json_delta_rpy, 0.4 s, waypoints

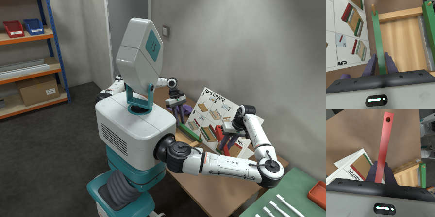R 427 -242 135, -2 22 -98, -74 65 16, 24. L 477 97 79, -6 -41 -91, -99 15 0, 32. Base. Camera -429 -597 941, 61 57 -56, 70 -71 4

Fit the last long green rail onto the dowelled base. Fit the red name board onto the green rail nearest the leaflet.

{"right": {"position": {"x": 12.6, "y": 102.4, "z": 12.5}, "rotation": {"roll": -3.4, "pitch": -0.7, "yaw": 10.5}, "grip": 0.10}, "left": {"position": {"x": -54.7, "y": 19.4, "z": 37.2}, "rotation": {"roll": 4.7, "pitch": -1.2, "yaw": 0.0}, "grip": 0.31}, "base": {"forward": 0.1, "left": 0.0, "turn_left": 0.0}}
